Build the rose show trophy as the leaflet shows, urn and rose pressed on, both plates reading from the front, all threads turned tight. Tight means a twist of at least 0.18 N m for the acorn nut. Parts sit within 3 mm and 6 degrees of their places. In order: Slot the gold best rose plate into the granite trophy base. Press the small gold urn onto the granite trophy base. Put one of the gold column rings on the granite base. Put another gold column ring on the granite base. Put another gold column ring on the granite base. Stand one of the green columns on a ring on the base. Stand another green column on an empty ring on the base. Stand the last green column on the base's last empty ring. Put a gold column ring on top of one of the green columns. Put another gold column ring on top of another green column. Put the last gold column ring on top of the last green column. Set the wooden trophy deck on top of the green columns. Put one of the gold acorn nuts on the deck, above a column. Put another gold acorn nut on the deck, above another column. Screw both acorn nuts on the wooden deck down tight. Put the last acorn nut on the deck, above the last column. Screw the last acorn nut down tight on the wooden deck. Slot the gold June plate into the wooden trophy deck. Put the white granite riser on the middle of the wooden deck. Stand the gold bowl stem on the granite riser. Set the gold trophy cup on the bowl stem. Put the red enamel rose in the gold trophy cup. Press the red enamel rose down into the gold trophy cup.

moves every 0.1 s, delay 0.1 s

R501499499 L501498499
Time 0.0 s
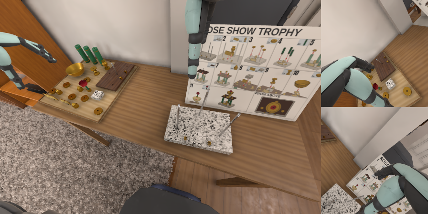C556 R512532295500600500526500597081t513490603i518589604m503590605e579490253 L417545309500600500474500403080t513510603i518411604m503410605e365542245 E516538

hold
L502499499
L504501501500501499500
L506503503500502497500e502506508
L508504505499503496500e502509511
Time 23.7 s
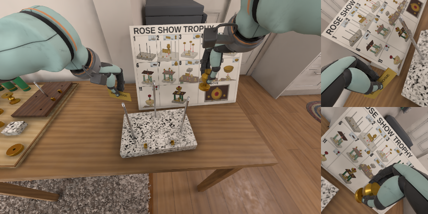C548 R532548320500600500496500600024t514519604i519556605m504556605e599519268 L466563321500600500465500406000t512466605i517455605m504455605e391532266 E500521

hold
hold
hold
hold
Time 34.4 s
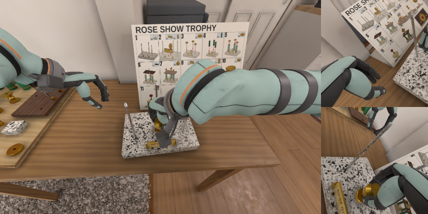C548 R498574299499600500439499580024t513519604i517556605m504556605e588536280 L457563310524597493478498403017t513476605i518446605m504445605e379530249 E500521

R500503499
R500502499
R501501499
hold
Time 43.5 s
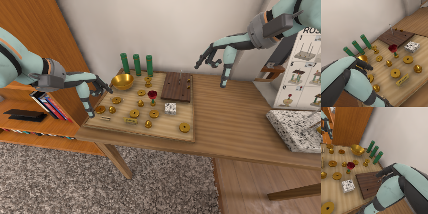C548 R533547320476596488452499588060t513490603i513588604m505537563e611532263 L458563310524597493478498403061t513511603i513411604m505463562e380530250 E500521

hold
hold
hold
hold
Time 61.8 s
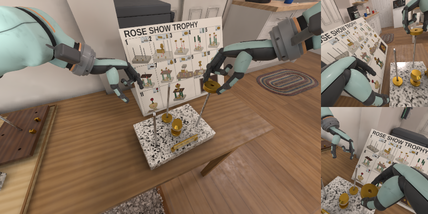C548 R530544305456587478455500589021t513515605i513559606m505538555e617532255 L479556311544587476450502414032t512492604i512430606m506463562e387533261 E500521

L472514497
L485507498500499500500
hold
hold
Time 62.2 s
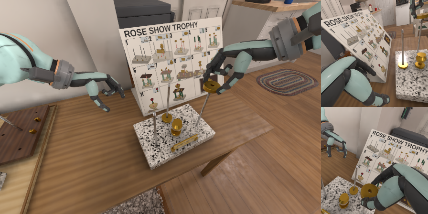C548 R530544306456587478455500589021t513515605i513559606m505538555e617532255 L466563310545586477452501412032t512492604i512430606m506463562e379535252 E500521

hold
hold
hold
R500500499
R500502499
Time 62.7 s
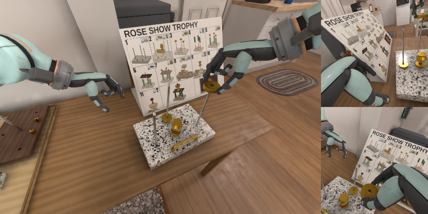C548 R530544306456587477455500589021t513515605i513559606m505538555e617532255 L466563310544587477452501412032t512492604i512430606m506463562e379535252 E500521

R500503499
R500503499
R500503499
R500503499
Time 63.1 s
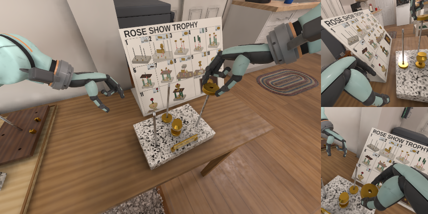C548 R530546306456587477455500589021t513515605i513559606m505538555e618533255 L466563310544587477452501412032t512492604i512430606m506463562e379535252 E500521

R501503499501500501500
R501502499
R500500498500500500500
hold
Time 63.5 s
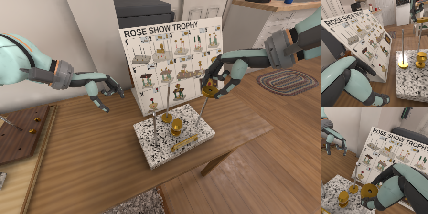C548 R530548306455587478455499589021t513515605i513559606m505538555e618534254 L466563310544587477452501412032t512492604i512430606m506463562e379535252 E500521

R500499499
hold
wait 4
R501498499
hold
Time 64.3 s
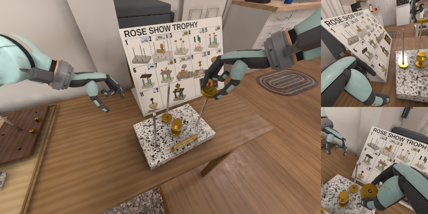C548 R530548306456587478455500589021t513515605i513559606m505538555e618534255 L466563310544587477452501412032t512492604i512430606m506463562e379535252 E500521

hold
hold
R500511499
R500524499
R500532499
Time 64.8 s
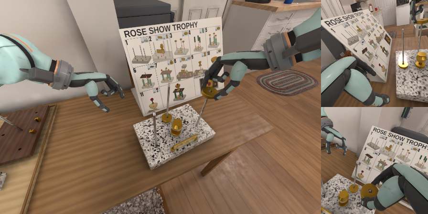C548 R530550306456587478455500589021t513515605i513559606m505538555e619535254 L466563310544587477452501412032t512492604i512430606m506463562e379535252 E500521

R500536499
R500537499
R500537498
R500536498
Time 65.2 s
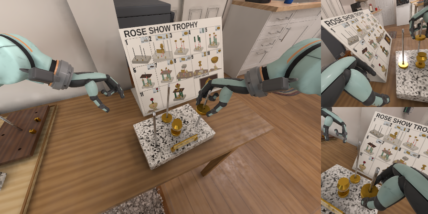C548 R530566306456587478455500589021t513515605i513559606m505538555e621541253 L466563310544587477452501412032t512492604i512430606m506463562e379535252 E500521

R500534499
R500526499
R500517499
R500508499
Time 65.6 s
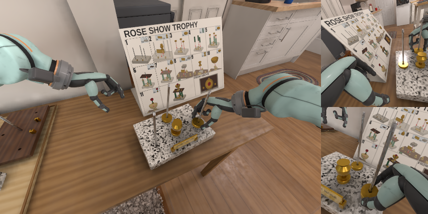C548 R530581305456587478455500589021t513515605i513559606m505538555e621548252 L466563310544587477452501412032t512492604i512430606m506463562e379535252 E500521

hold
Ri501492498
L500499499
Rt500505499i501494499
Rt500502500i500498500
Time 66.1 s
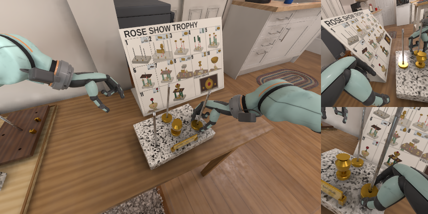C548 R530584306456587478455500589021t513515605i513559606m505538555e621549252 L466563310544587477452501412032t512492604i512430606m506463562e379535252 E500521

R500498499t500499500i500501500
Rt500499500i500502500
R500496499t500498500i500502500
R500484499t500498500i500503500
R500470499t500495500i500507500m500500501
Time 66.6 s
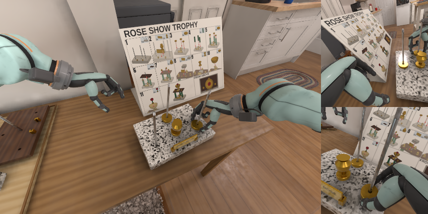C548 R530582305456587478455500589024t513513605i513562606m505538555e621549252 L466563310544587477452501412032t512492604i512430606m506463562e379535252 E500521

R500457499t500493500i500509500m500499504
R499448499t500496500m500500505
R499444499t500499500m500500505
R500444499i500501500m500500504
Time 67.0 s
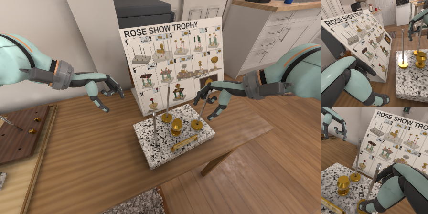C548 R530563306456587478455500589033t513508605i513570606m505537559e621541253 L466563310544587477452501412032t512492604i512430606m506463562e379535252 E500521

R500445502501500498500
R500446508502501496500
R501450518504503491500
R502456527506504486500
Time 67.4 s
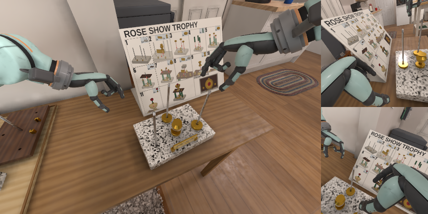C548 R530539309460590480456500590033t513508605i513571606m505537562e616532257 L466563310544587477452501412032t512492604i512430606m506463562e379535252 E500521

R501464526506503486500
R501473520505503489500
R501485510504502494500
R501495502
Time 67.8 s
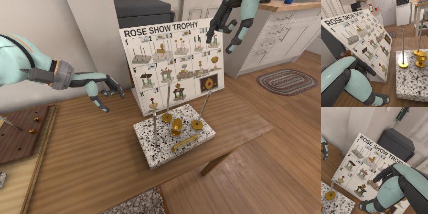C548 R532525319476596488460501592033t513508605i513571606m505537562e604522265 L466563310544587477452501412032t512492604i512430606m506463562e379535252 E500521

hold
hold
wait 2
Rt500499500m500500501
Rt500495500i502505500m499500510
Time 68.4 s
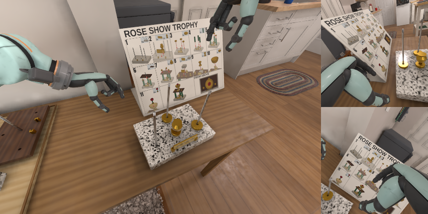C548 R532525320477597490460500592033t513508605i513571606m505537562e604521266 L466563310544587477452501412032t512492604i512430606m506463562e379535252 E500521

Rt500489500i504512500m499512530
Rt500484499i505514499m499531539
Rt500486498i505513498m501549531
Ri504508498m501538514
